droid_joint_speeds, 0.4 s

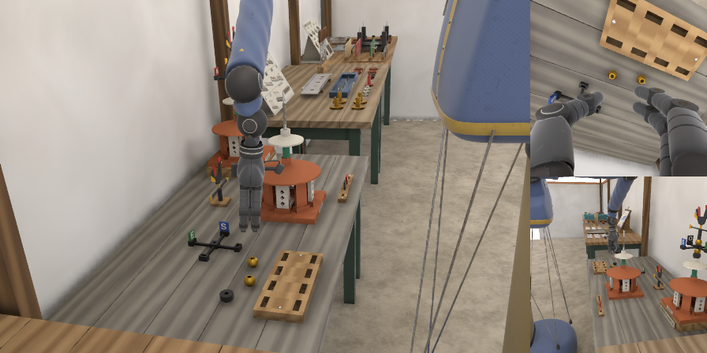R joints 92 12 -123 108 -57 -14 80, 635 42 160, 10 2 -99, -21 98 0, 50, tips 0 -37 176, 15 35 178, -15 36 178. Torso joints 842. Base. Camera 327 1248 784, 19 -91 -38, -98 -18 -6

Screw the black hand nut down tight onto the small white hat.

[-0.11, -0.41, -0.08, -0.55, 0.13, 0.32, -0.75, 0.67, 0.000, 0.000, 0.000, 0.000, 0.000, 0.000, 0.000, 0.000, 0.000, -0.001, 0.000, 0.000, 0.000]
